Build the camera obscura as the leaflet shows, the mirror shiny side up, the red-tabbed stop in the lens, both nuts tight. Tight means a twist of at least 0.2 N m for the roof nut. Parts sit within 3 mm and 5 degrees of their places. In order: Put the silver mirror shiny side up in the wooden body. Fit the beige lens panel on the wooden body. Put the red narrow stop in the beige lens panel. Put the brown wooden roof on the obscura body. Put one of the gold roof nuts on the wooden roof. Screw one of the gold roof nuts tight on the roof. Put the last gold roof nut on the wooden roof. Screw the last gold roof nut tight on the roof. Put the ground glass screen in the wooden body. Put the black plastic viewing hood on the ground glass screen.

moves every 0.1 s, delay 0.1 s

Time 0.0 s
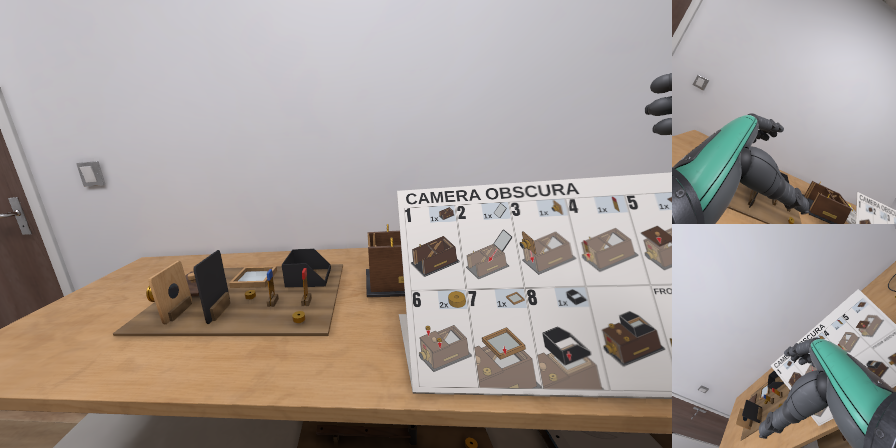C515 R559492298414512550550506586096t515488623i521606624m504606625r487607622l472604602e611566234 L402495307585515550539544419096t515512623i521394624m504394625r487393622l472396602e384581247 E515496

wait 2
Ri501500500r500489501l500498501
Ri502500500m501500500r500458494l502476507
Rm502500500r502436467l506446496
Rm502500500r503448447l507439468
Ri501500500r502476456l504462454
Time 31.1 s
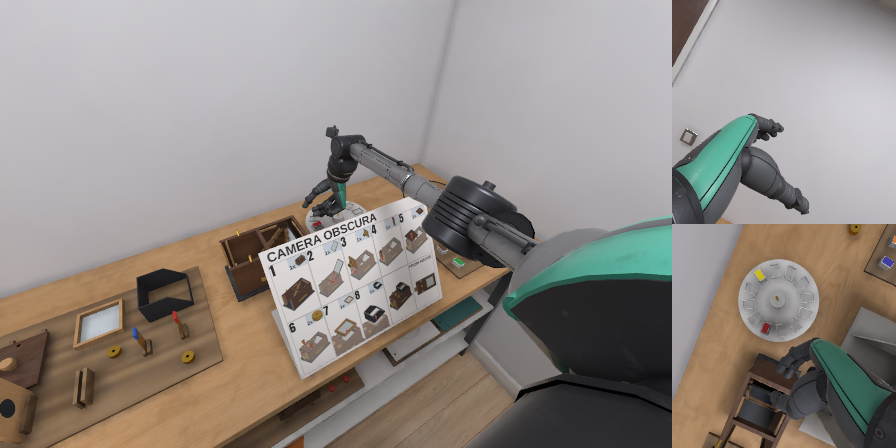C541 R483618407423564491557573538026t515526624i524568625m506568625r490540566l479539560e546562326 L354494254528515595584544469096t515512623i521394624m504394625r487393622l472396602e392577196 E470541

R495485497525479490500
R493489496525478490500
R493491496524477490500
R494493497523476489500
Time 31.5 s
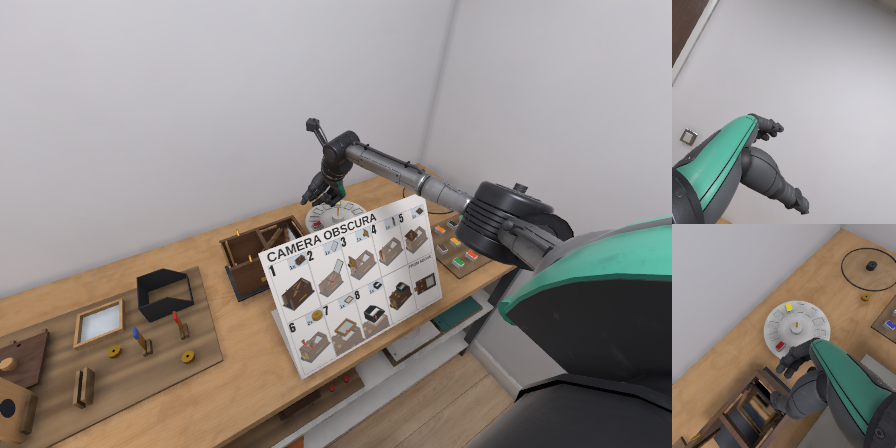C541 R481612406436577496547544577026t515526624i524568625m506568625r490540566l479539560e558563325 L354494254528515595584544469096t515512623i521394624m504394625r487393622l472396602e392578196 E470541

R494495497522475488500
R494496497520474488500
R494496497518476489500
R495497497515479491500
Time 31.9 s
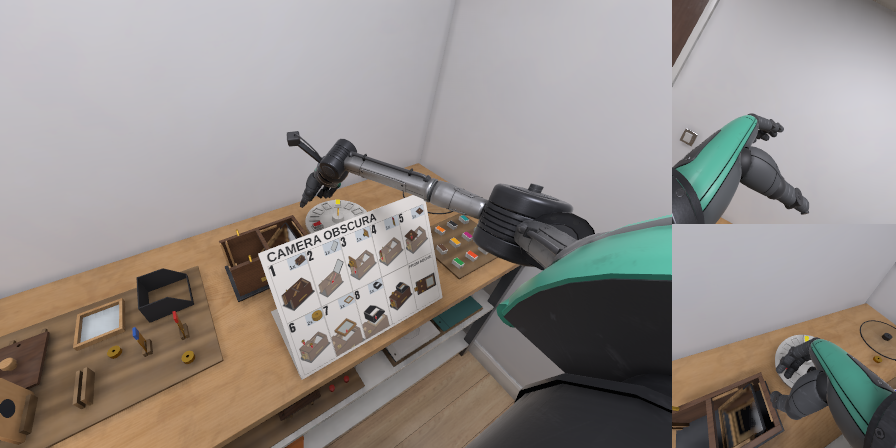C541 R479610404452588501518509598026t515526624i524568625m506568625r490540566l479539560e563563324 L354494254528515595584544469096t515512623i521394624m504394625r487393622l472396602e392578196 E470541

R497499498510484493500e505495501
R499499499506490495500
R499499500503495498500
hold
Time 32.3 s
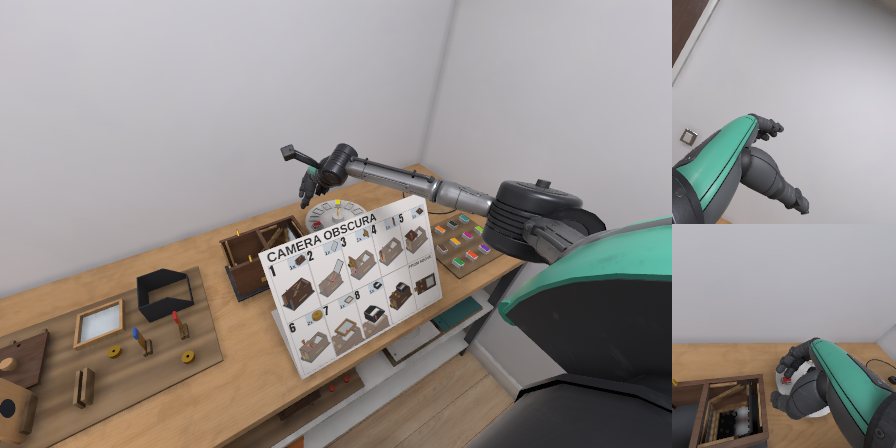C541 R478610404460592504497494600026t515526624i524568625m506568625r490540566l479539560e566561324 L354494254528515595584544469096t515512623i521394624m504394625r487393622l472396602e392578196 E470541

hold
hold
B500501503
B499503511
B497507521
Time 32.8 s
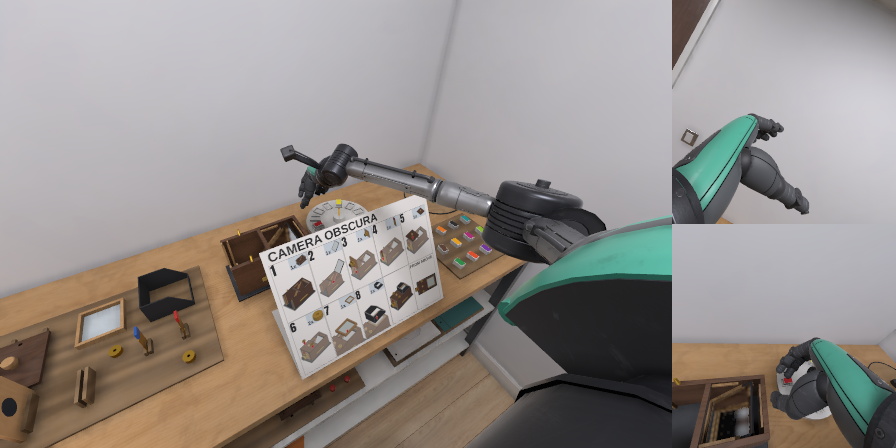C541 R478610404460592504496494600026t515526624i524568625m506568625r490540566l479539560e566561324 L354494254528515595584544469096t515512623i521394624m504394625r487393622l472396602e392578196 E470541

B495511532
B494515543
B493518553
B491520561
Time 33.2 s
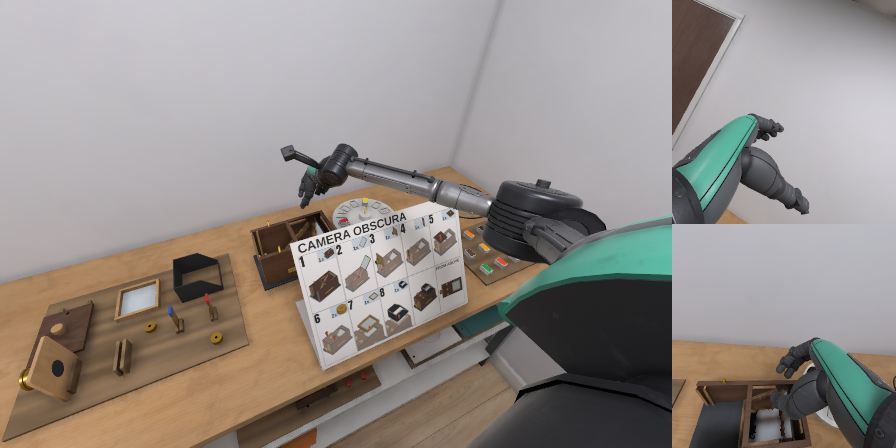C541 R478610404460592504496494600026t515526624i524568625m506568625r490540566l479539560e568561323 L354494254528515595584544469096t515512623i521394624m504394625r487393622l472396602e392578199 E470541

B490522568
B489524573
B488525576
B488525578
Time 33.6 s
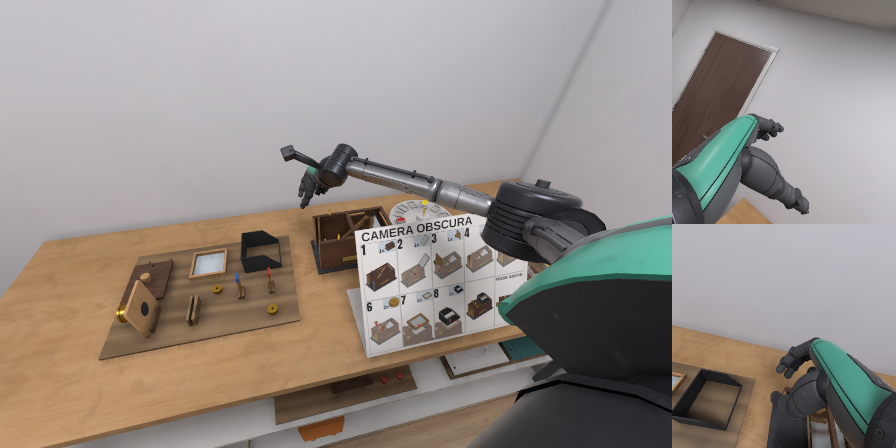C541 R478610404460592504496494600026t515526624i524568625m506568625r490540566l479539560e569561323 L354494254528515595584544468096t515512623i521394624m504394625r487393622l472396602e392577200 E470541

B489525578
B489525576
B489523571
B490521565
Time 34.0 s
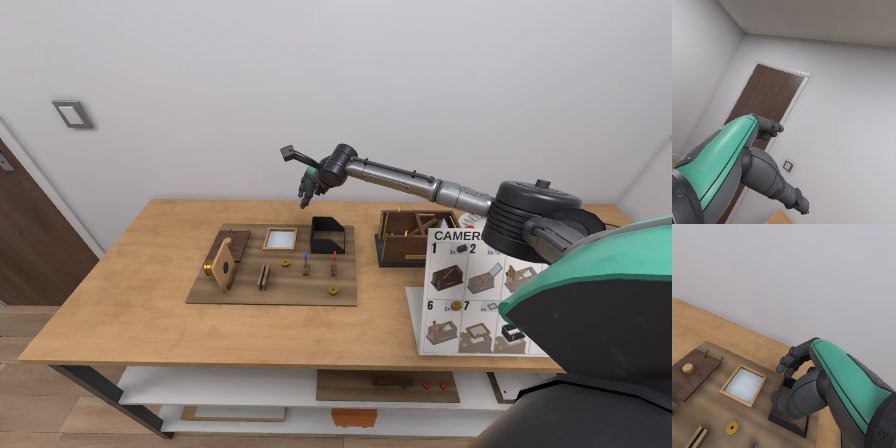C541 R478610404460592504496494600026t515526624i524568625m506568625r490540566l479539560e570561323 L354494254528515595584544469096t515512623i521394624m504394625r487393622l472396602e393578200 E470541

B492519559
R502500500 B493517551
B494513540
B496510529
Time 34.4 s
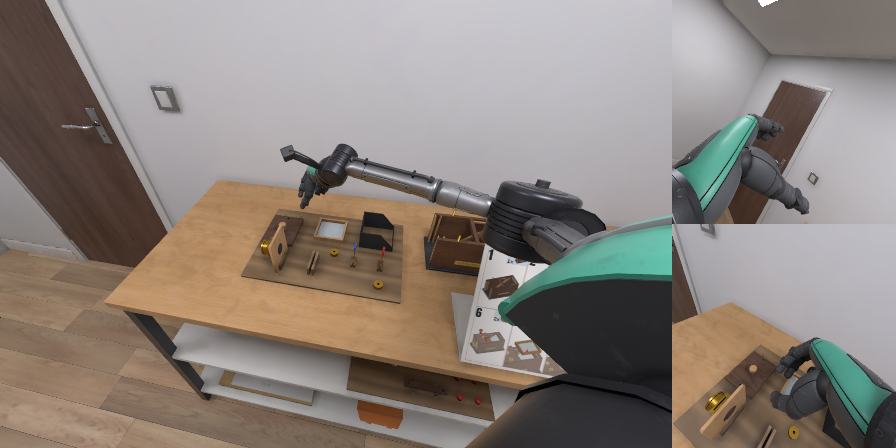C541 R478610404460592504496494600026t515526624i524568625m506568625r490540566l479539560e568561324 L354494254528515595584544469096t515512623i521394624m504394625r487393622l472396602e393578199 E470541

B498506518
hold
hold
hold
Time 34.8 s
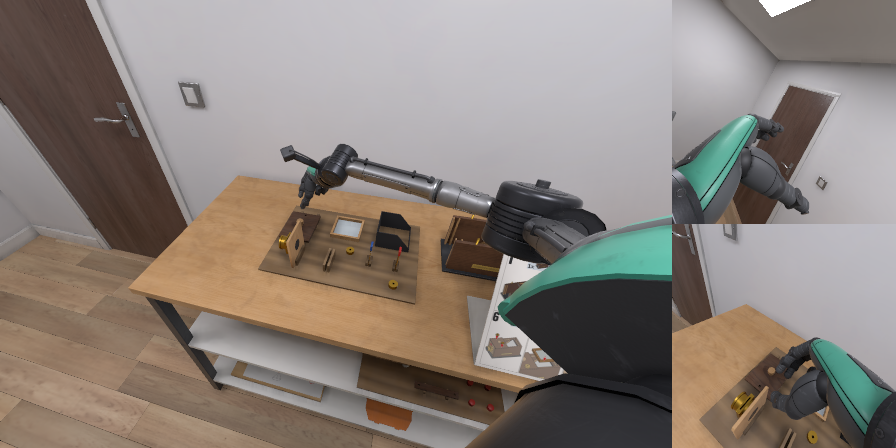C541 R478610404460592504496494600026t515526624i524568625m506568625r490540566l479539560e566561324 L354494254528515595584544469096t515512623i521394624m504394625r487393622l472396602e393578196 E470541

hold
hold
hold
R498500499502496498500
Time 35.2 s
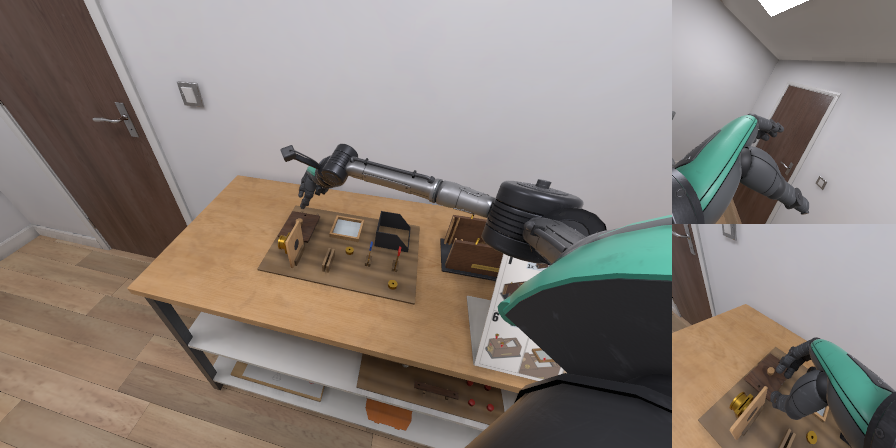C541 R478610404460592504496494600026t515526624i524568625m506568625r490540566l479539560e566561324 L354494254528515595584544469096t515512623i521394624m504394625r487393622l472396602e393578196 E470541

R497501499505490495500
R495503498508484492500
R493504497510479490500
R491505496511474488500
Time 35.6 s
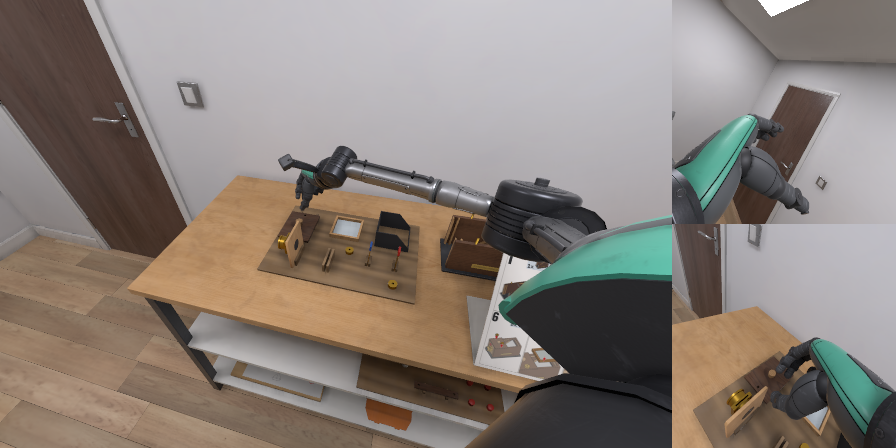C541 R476611403468594506478486596026t515526624i524568625m506568625r490540566l479539560e566561324 L354494254528515595584544469096t515512623i521394624m504394625r487393622l472396602e392578196 E470541

R490505496512471486500
R490505496511469485500
R491507495509469484500
R491508495507469483500
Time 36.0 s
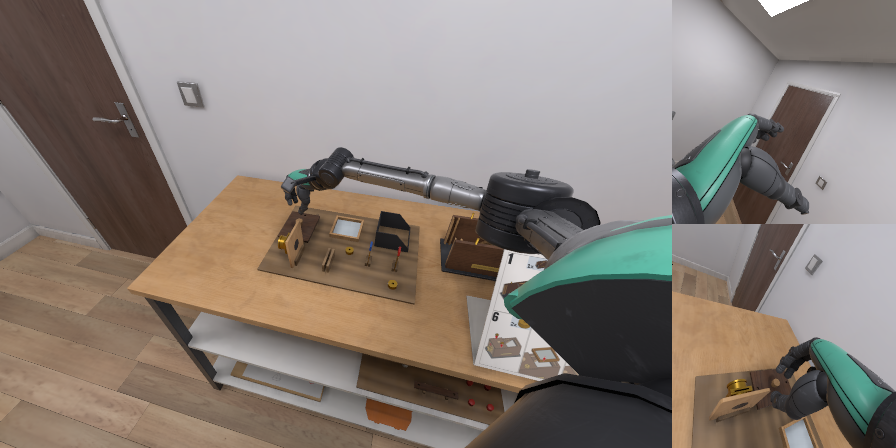C541 R473615401487598513431482570026t515526624i524568625m506568625r490540566l479539560e562558327 L354494254528515595584544469096t515512623i521394624m504394625r487393622l472396602e392578196 E470541

R490509495506470483500
R490509496504472485500
R492510496503475486500
R494509497502482490500
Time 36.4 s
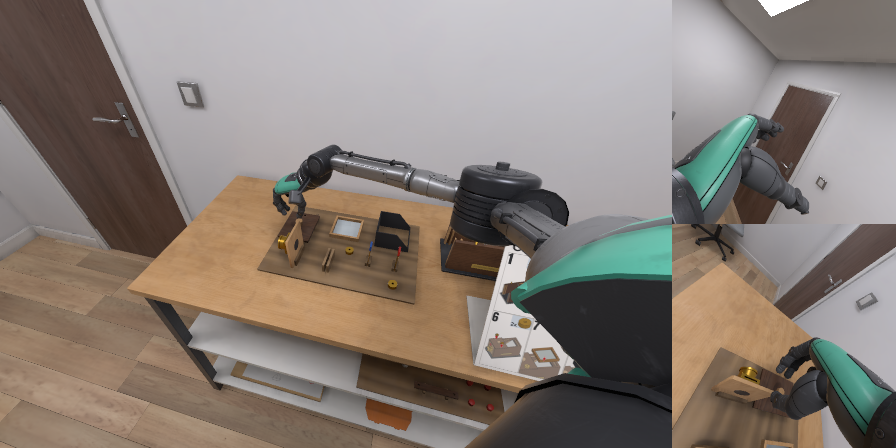C541 R469618400503598517408496539026t515526624i524568625m506568625r490540566l479539560e554557328 L354494254528515595584544469096t515512623i521394624m504394625r487393622l472396602e392578196 E470541

R497509498501489494500
R500505499500494497500
hold
hold
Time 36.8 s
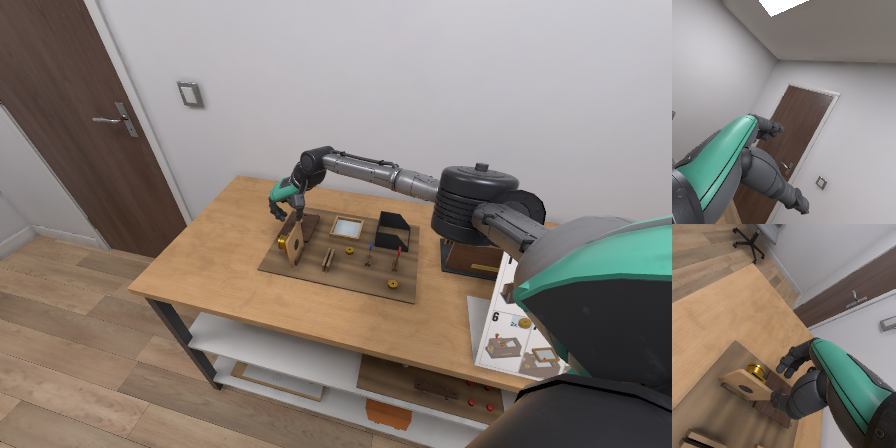C541 R469621399508598519403503524026t515526624i524568625m506568625r490540566l479539560e547558328 L354494254528515595584544469096t515512623i521394624m504394625r487393622l472396602e393578196 E470541

hold
R500506500
R500513500501500499500
R501519499e495504499
R501520499
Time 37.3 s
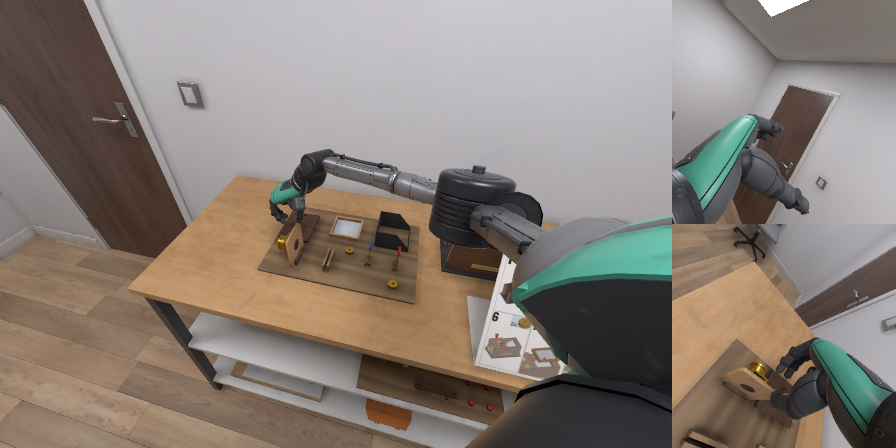C541 R469624399509598520403504524026t515526624i524568625m506568625r490540566l479539560e546559328 L354494254528515595584544469096t515512623i521394624m504394625r487393622l472396602e392578196 E470541

R501519500
R501518500
R501515500
R501512500
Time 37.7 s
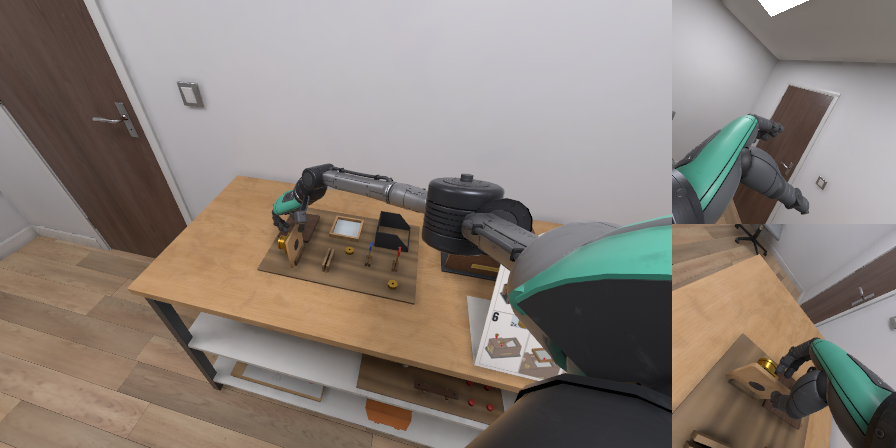C541 R469633399509598520403504524026t515526624i524568625m506568625r490540566l479539560e543561327 L354494254528515595584544469096t515512623i521394624m504394625r487393622l472396602e392578196 E470541

R501506501
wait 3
R500500500
Rt500502500i500497500m500497500
Rt500504500i500495500m500495500
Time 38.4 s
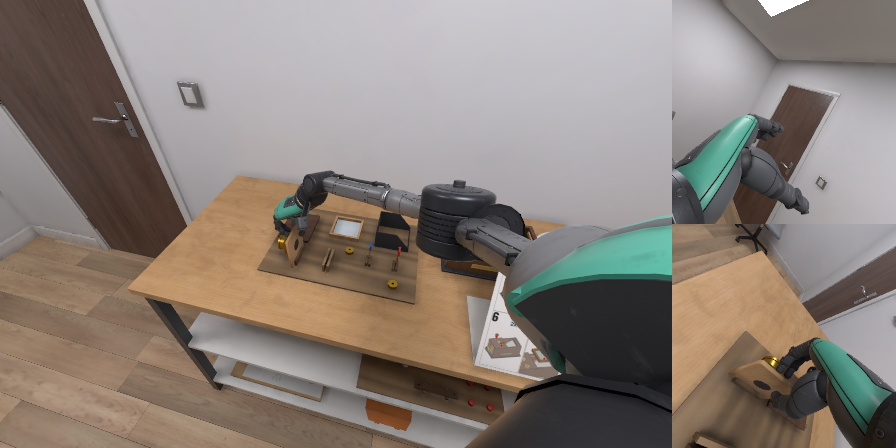C541 R469636399509598520403504524026t515526624i524568625m506568625r490540566l479539560e541563326 L354494254528515595584544469096t515512623i521394624m504394625r487393622l472396602e392578196 E470541

Ri500495500
Rt500504500i500494500m500495500
Rt500503500i500494500m500495500
Rt500503500i500494500m500495500
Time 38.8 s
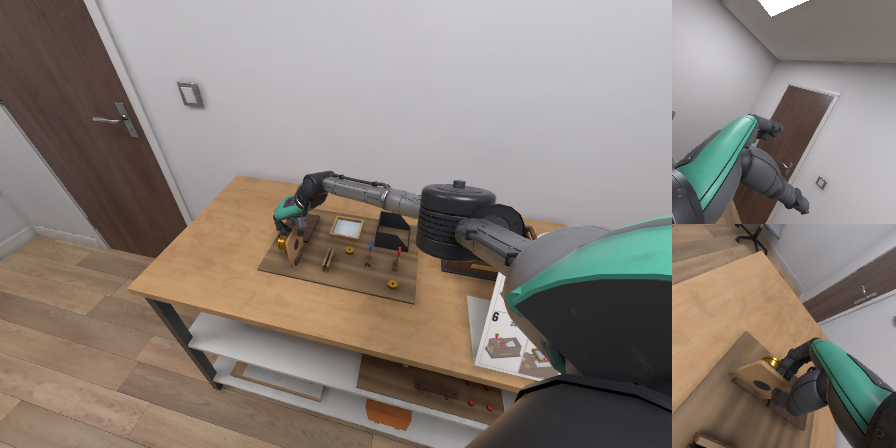C541 R469636399509598520403504524016t515531624i524561626m506562625r490540566l479539560e541563326 L354494254528515595584544469096t515512623i521394624m504394625r487393622l472396602e392578196 E470541

Rt500503500i500494500m500495500
Rt500503500i500494500m500495500
Rt500504500i500494499m500495500
Ri500495499m500495500
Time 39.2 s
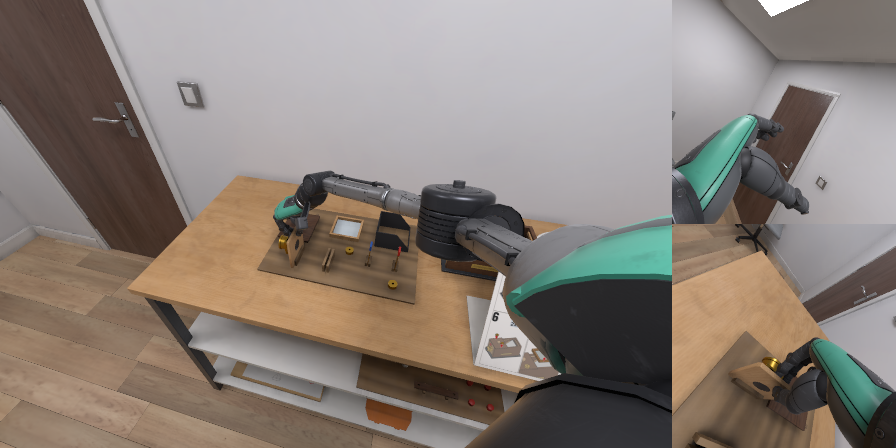C541 R469636399509598520403504524006t515534624i524555626m506556625r490540566l479539560e541563326 L354494254528515595584544469096t515512623i521394624m504394625r487393622l472396602e393578196 E470541

Rt500501500i500498499m500500499
Rt500505499i499496499m500499499r500500499l500500499
Rt501510497i498495498m500497498r500500497l500500497
Rt501512496i498493498m500496498
Rr500500497
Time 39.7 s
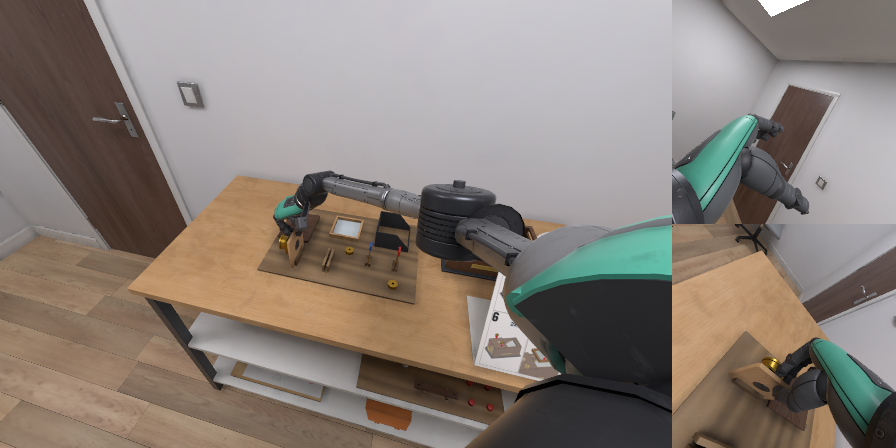C541 R469636399509598520403504524004t515535625i524553626m506554625r490540565l479539559e541563326 L354494254528515595584544469096t515512623i521394624m504394625r487393622l472396602e392578196 E470541

Rt501511496i498492497m500495498r500500497l501501497
hold
Rr500500497
Rr500501497l500500498
R500498500
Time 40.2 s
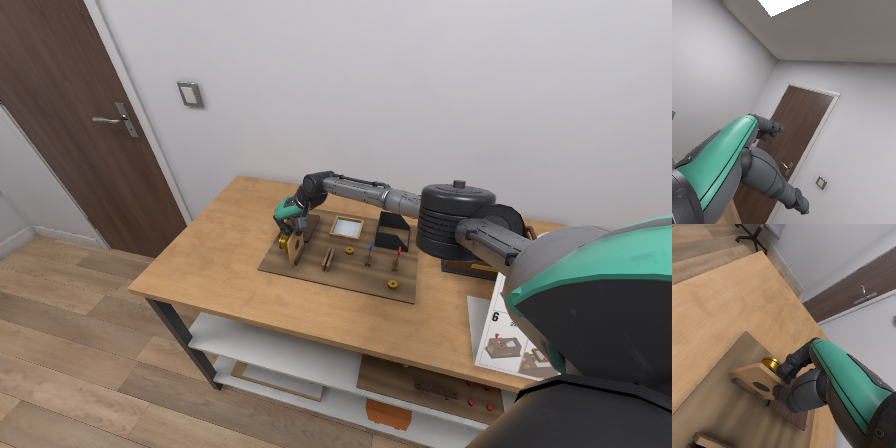C541 R469636399509598520403504524002t516535624i524552626m507553625r490540560l479540555e541563326 L354494254528515595584544469096t515512623i521394624m504394625r487393622l472396602e393578196 E470541

R500492500t501512496r500501498l500500498
R500485500
R500480500
R501475500r500501499l500501499
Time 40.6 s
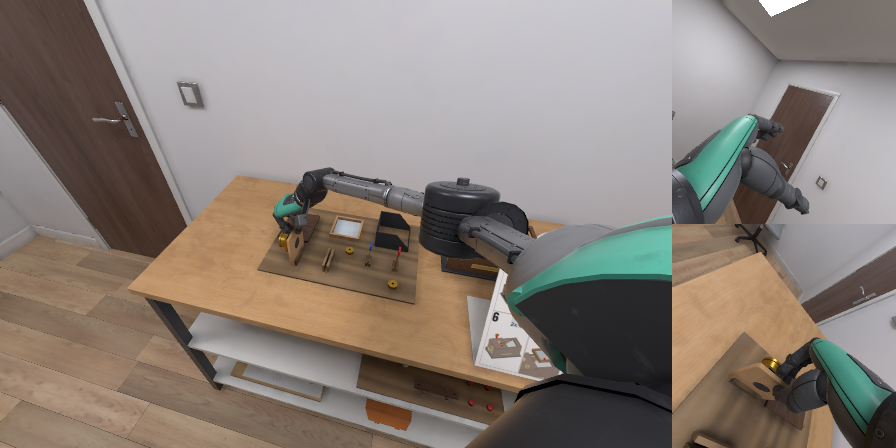C541 R469633399509598520403504524002t516535624i524553626m507553625r490541558l479540552e543562326 L354494254528515595584544469096t515512623i521394624m504394625r487393622l472396602e393578196 E470541

R504472501500499500500
R511471502500498500500
R520469504500496501500t501511497r499501499l500501499
R529468506499494501500e527486502
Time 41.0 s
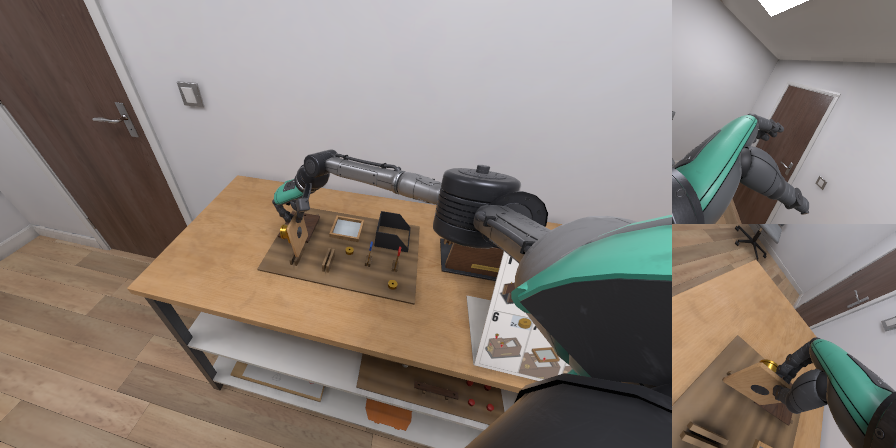C541 R471622400509597521403504523002t515536624i524553626m507553625r490542557l478541552e549558328 L354494254528515595584544469096t515512623i521394624m504394625r487393622l472396602e393578196 E470541

R531472506499493501500e524487501
R528477505499494501500
R521484504500496501500
R514490502500497501500
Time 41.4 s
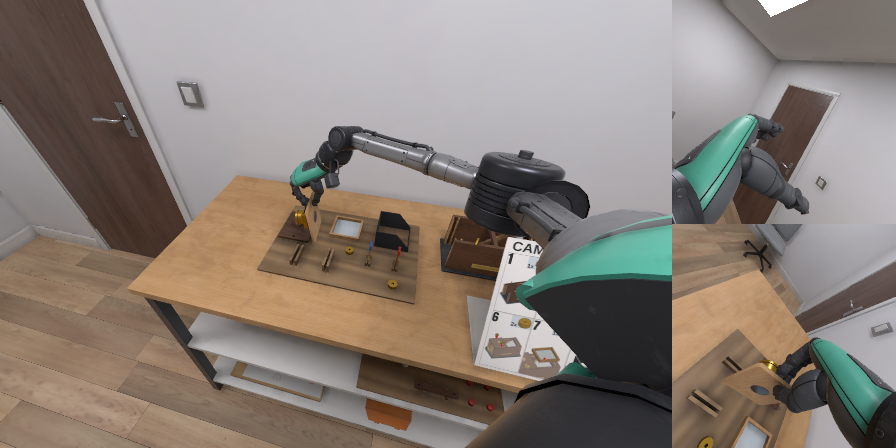C541 R484610402506598521401503514002t515535624i524552626m507553625r489542556l478542551e559553328 L354494254528515595584544469096t515512623i521394624m504394625r487393622l472396602e392577196 E470541

R507495501
hold
hold
Rt502511497i499494498m499494497r500501500
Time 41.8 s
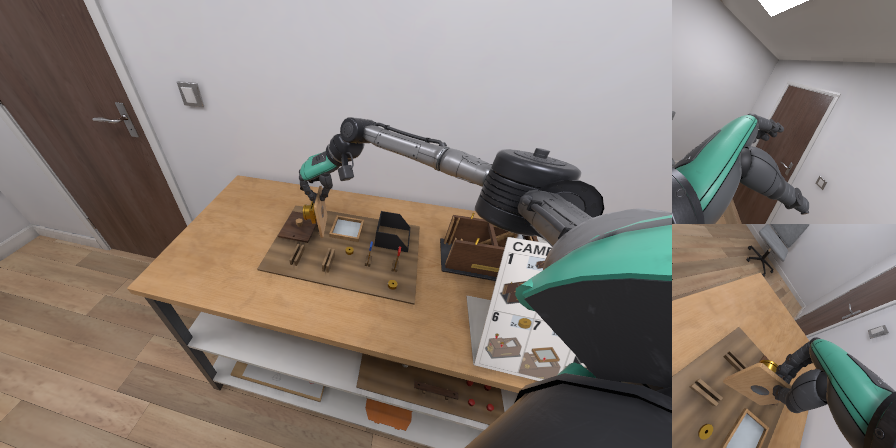C541 R487608403504598521401502512002t515535624i524552626m507553625r489542556l478542551e562552328 L354494254528515595584544469096t515512623i521394624m504394625r487393622l472396602e392578196 E470541

hold
B498495495
B495485486
B491475476
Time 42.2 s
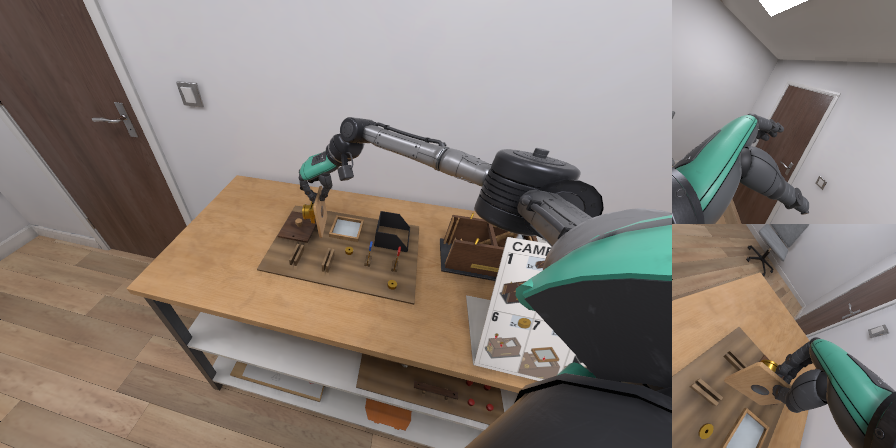C541 R488608403504598521401502512002t516536624i525553626m506553625r490543556l478542551e563552328 L354495254528515595584544469096t515512623i521394624m504394625r487393622l472396602e393577196 E470541

B488468468
B486462462
B485459459
B484459458
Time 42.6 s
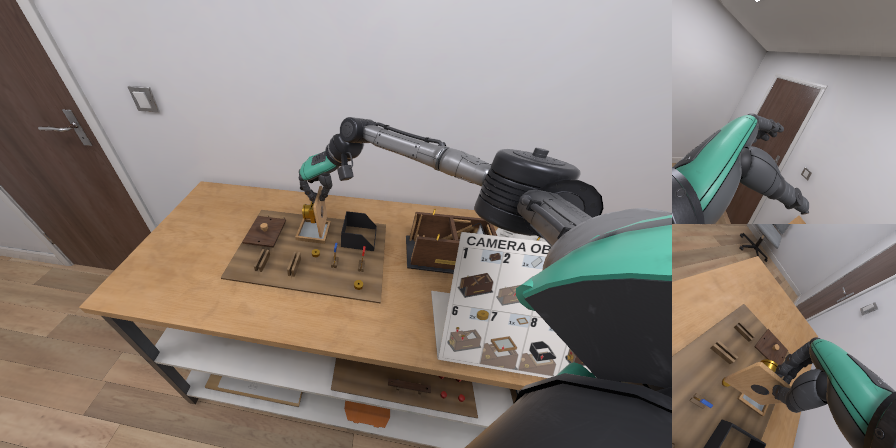C541 R487608403504598521401502512002t516536624i525553626m506553625r490543556l478542551e562552328 L354494254528515595584544468096t515512623i521394624m504394625r487393622l472396602e393578196 E470541

B485462461
B488467467
B491474474
B494483483
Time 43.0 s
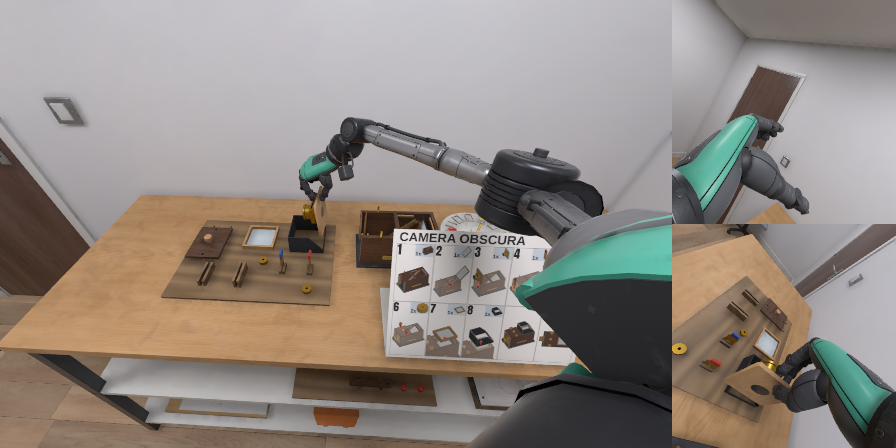C541 R487608403504598521401501512002t516536624i525553626m506553625r490543556l478542551e561552328 L354494254528515595584544469096t515512623i521394624m504394625r487393622l472396602e392578196 E470541

hold
hold
R495498498
hold
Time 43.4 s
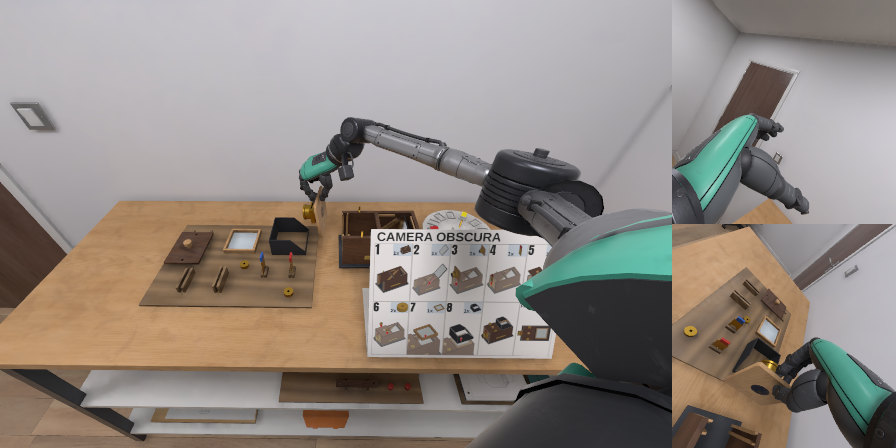C541 R487608403504598521401502512002t516536624i525553626m506553625r490543556l478542551e562552328 L354494254528515595584544469096t515512623i521394624m504394625r487393622l472396602e392578196 E470541

hold
hold
hold
hold
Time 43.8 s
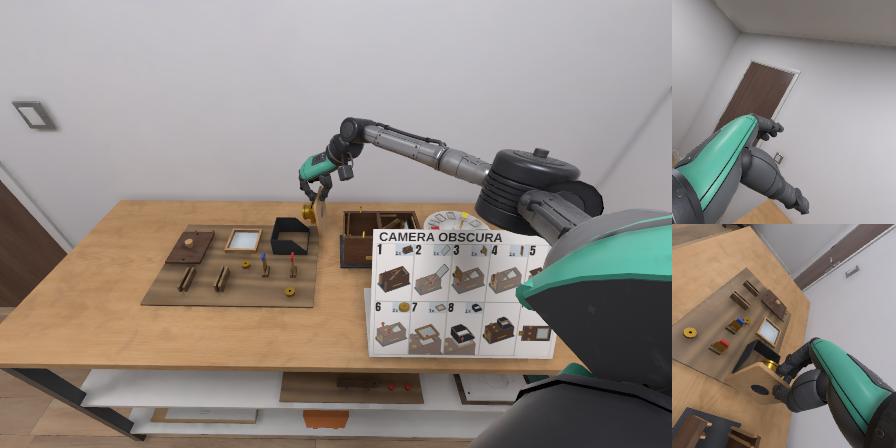C541 R487608403504598521401502512002t516536624i525553626m506553625r490543556l478542551e562552328 L354494254528515595584544469096t515512623i521394624m504394625r487393622l472396602e392578196 E470541

hold
R505495500500499500500
R514490502500498500500
R524486504500496501500
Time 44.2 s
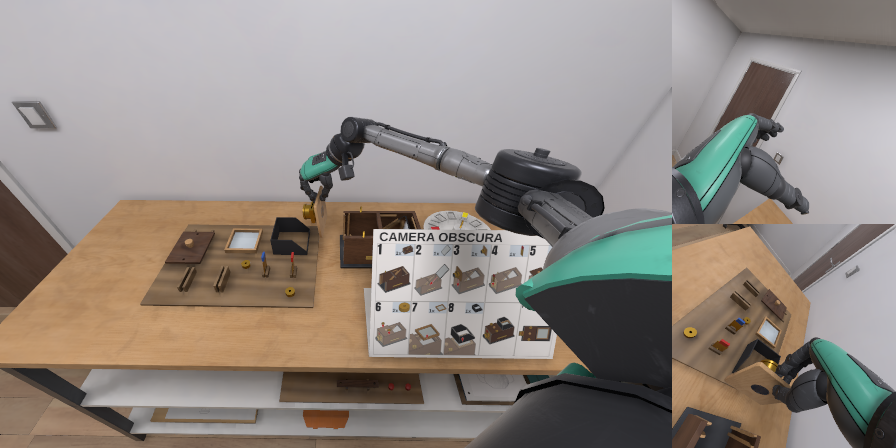C541 R488607403504598521401502511002t516536624i525553626m506553625r490543556l478542551e563552328 L354494254528515595584544469096t515512623i521394624m504394625r487393622l472396602e393578196 E470541

R531483505500494502500
R535485506500494501500
R532489505500494501500
R522497503500495500500
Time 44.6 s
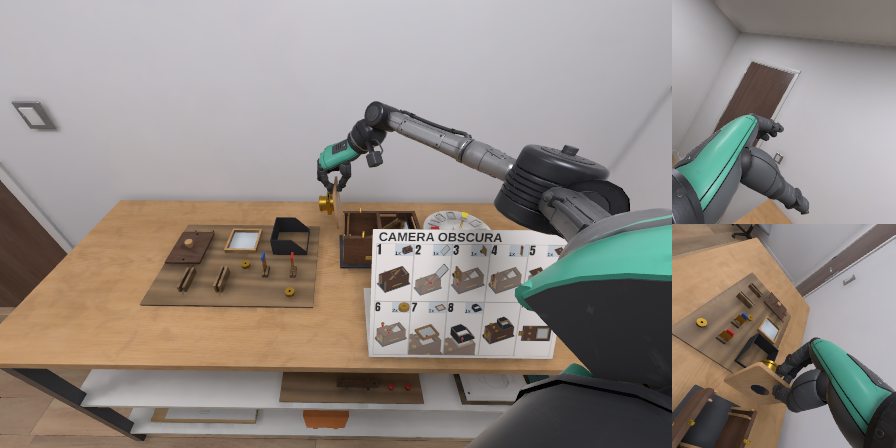C541 R502600406501598522400500503002t516536624i525553626m506553625r490543556l478542551e570550326 L354494254528515595584544469096t515512623i521394624m504394625r487393622l472396602e392578196 E470541

R512504502500497500500
R505505501
hold
hold
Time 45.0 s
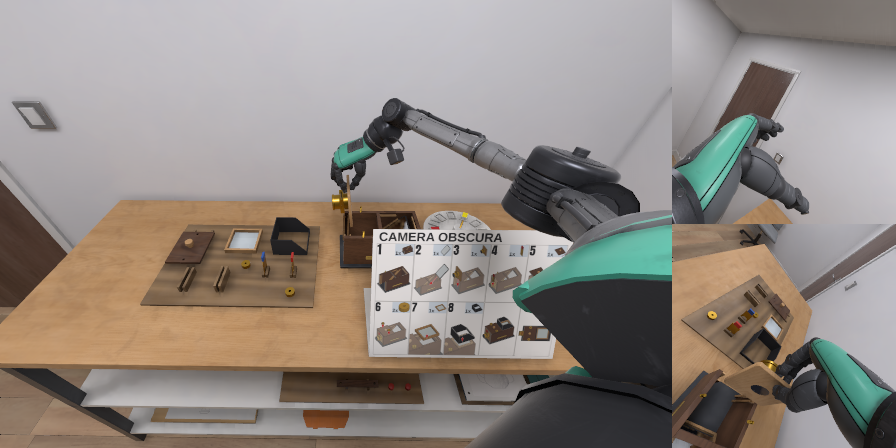C541 R507602406499598522400500499002t516536624i525553626m506553625r490543556l478542551e571550326 L354494254528515595584544469096t515512623i521394624m504394625r487393622l472396602e392578196 E470541

hold
hold
R501502500500501502500
R501505500500501504500
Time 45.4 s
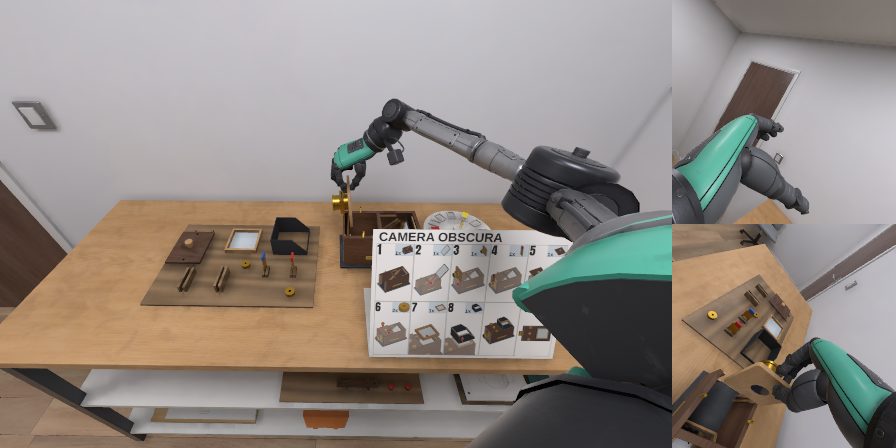C541 R507602407500598522400500499002t516536624i525553626m506553625r490543556l478542551e571550326 L354494254528515595584544469096t515512623i521394624m504394625r487393622l472396602e392578196 E470541

R501507500500501505500
R501507500500501506500
R501507500500501506500
R501505500500501504500
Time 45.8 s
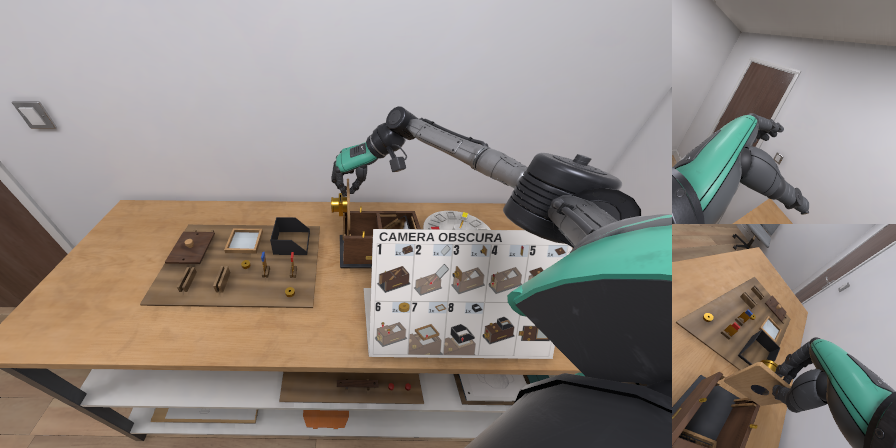C541 R507605407493597522400493500002t516536624i525553626m506553625r490543556l478542551e572553325 L354494254528515595584544469096t515512623i521394624m504394625r487393622l472396602e392578196 E470541

R500502500500501502500
R500500500500500501500
hold
hold
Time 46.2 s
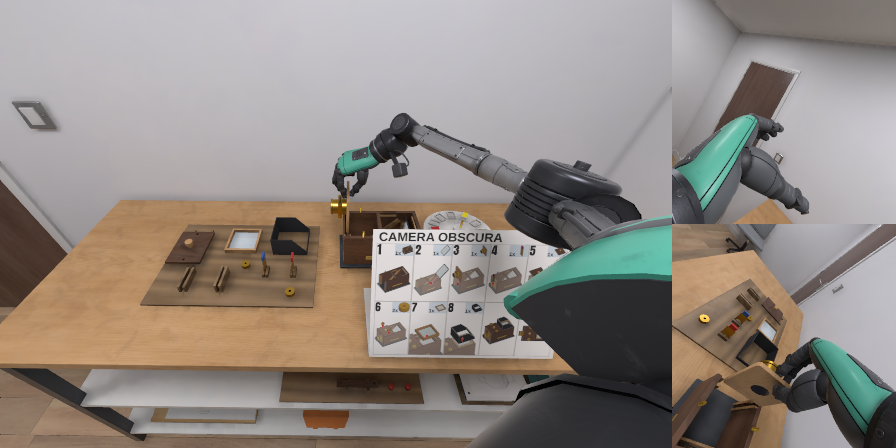C541 R507606407489597522401489501002t516536624i525553626m506553625r490543556l478542551e572554324 L354494254528515595584544469096t515512623i521394624m504394625r487393622l472396602e392578196 E470541

R499498498500499500500
R499498498499498499500
R500498499499498499500
R500499499
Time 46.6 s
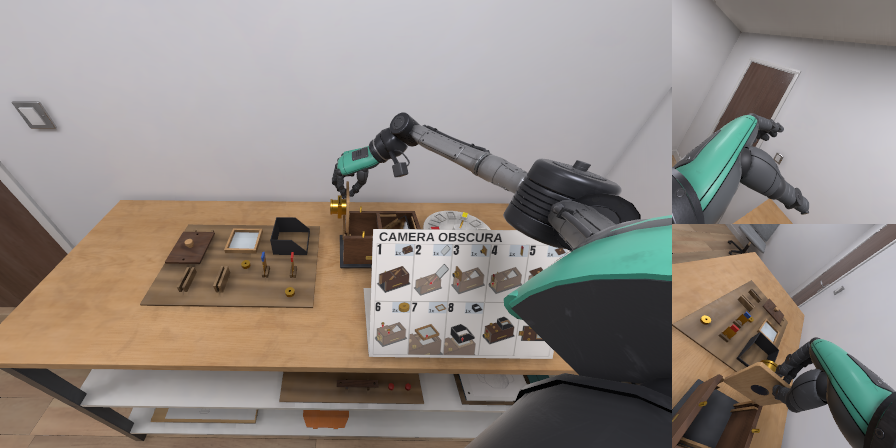C541 R507606406489597521401489499002t516536624i525553626m506553625r490543556l478542551e571554325 L354494254528515595584544469096t515512623i521394624m504394625r487393622l472396602e392578196 E470541

hold
hold
Rt502511496i498493497m500493496
hold
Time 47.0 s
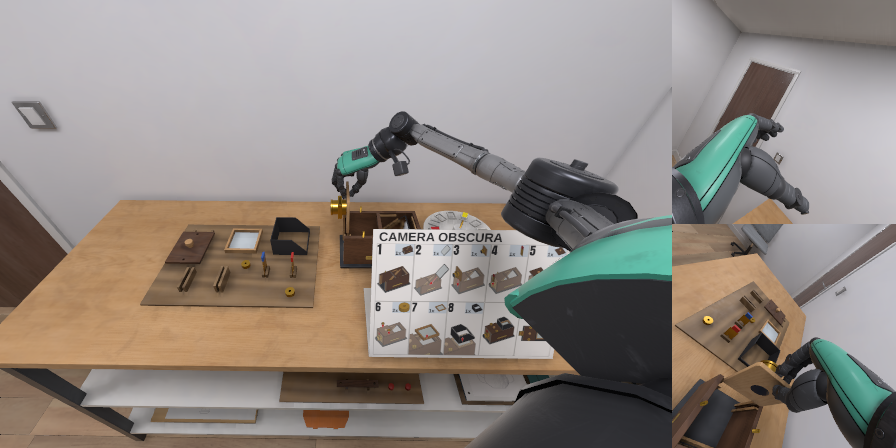C541 R507606406489597521401489499002t516536624i525553626m506553625r490543556l478542551e572554325 L354494254528515595584544469096t515512623i521394624m504394625r487393622l472396602e392578196 E470541

hold
hold
hold
R501500500
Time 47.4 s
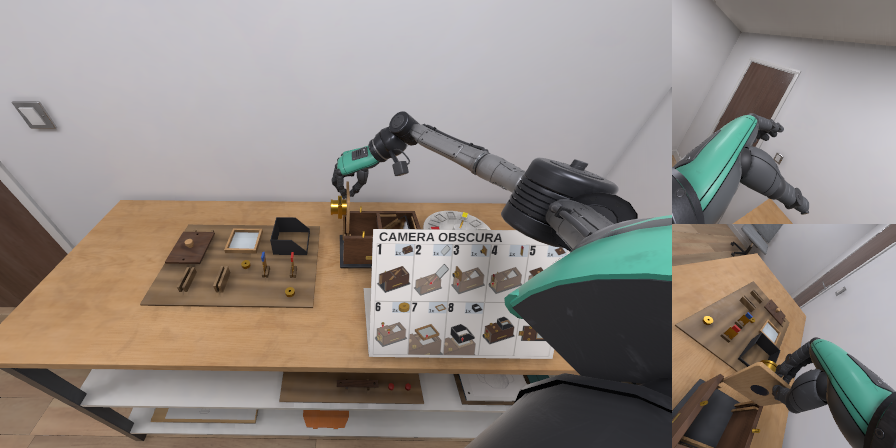C541 R507606406489597521401489499002t516535624i525552626m507553625r490543556l478542551e572554325 L354494254528515595584544469096t515512623i521394624m504394625r487393622l472396602e392578196 E470541

R501502500
R500504500501500500500
R499504500
R500504500
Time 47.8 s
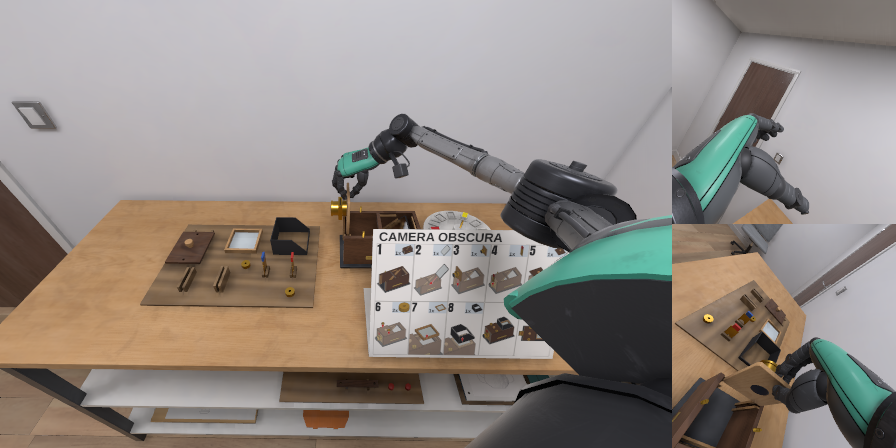C541 R507608406490597521401490499002t516535624i525552626m507553625r490543556l478542551e571554325 L354494254528515595584544469096t515512623i521394624m504394625r487393622l472396602e392578196 E470541

R500504500
R500505500
R500505500
R500504500
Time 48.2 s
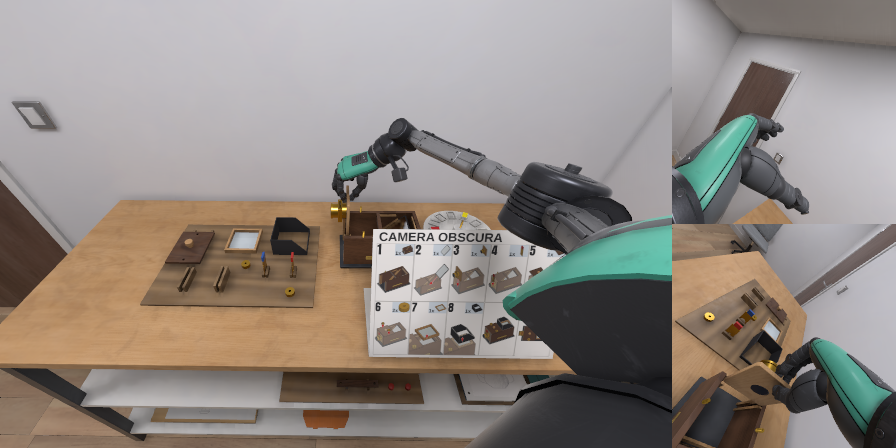C541 R507610407490597521401490499002t516535624i525552626m507553625r490543556l478542551e571555325 L354494254528515595584544469096t515512623i521394624m504394625r487393622l472396602e392578196 E470541

R500503499
R500503499
hold
hold
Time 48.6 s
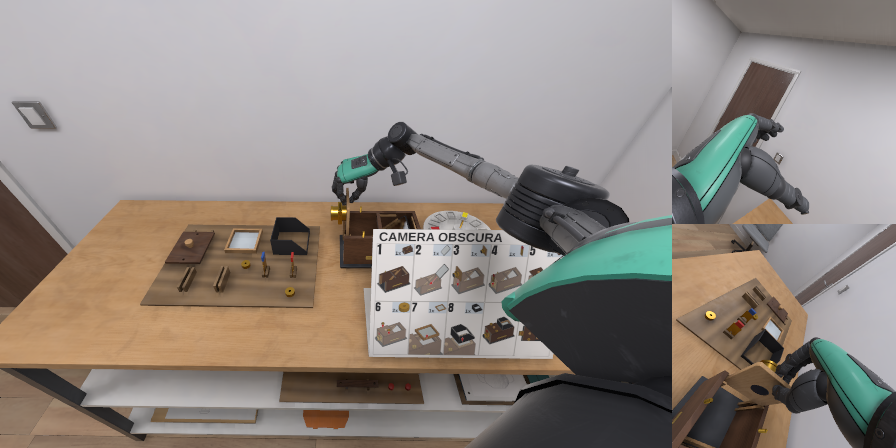C541 R507612406490597521401490499002t516535624i525552626m507553625r490543556l478542551e570556324 L354494254528515595584544469096t515512623i521394624m504394625r487393622l472396602e392578196 E470541

hold
R501507500
R501517500
R500525500e491506501
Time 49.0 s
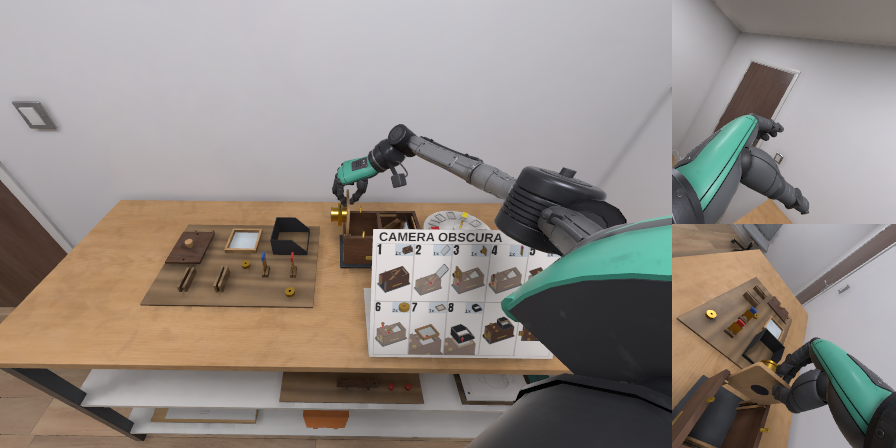C541 R507614407490597521401490499002t516535624i525552626m507553625r490543556l478542551e570557325 L354494254528515595584544469096t515512623i521394624m504394625r487393622l472396602e392578196 E470541

R499529500
R500530500
R500530500
R500525500
